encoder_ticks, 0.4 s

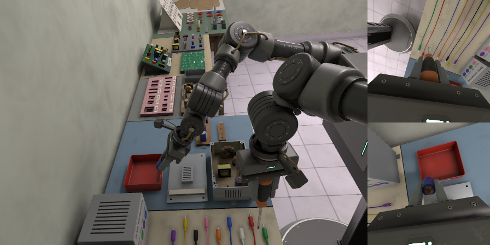R joints 111 -1 -121 79 -57 -7 -10, 692 -34 111, 57 1 -82, 1 -100 0, 29. L joints 147 30 -121 121 -66 42 97, 420 223 272, 0 0 -100, 98 18 0, 29. Torso joints 626. Camera 528 615 782, 9 -79 -61, -99 -4 -10
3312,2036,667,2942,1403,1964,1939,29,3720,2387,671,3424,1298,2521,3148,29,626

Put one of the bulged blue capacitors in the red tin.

3278,2025,644,2856,1439,1970,1881,0,3721,2388,671,3424,1298,2522,3148,0,626
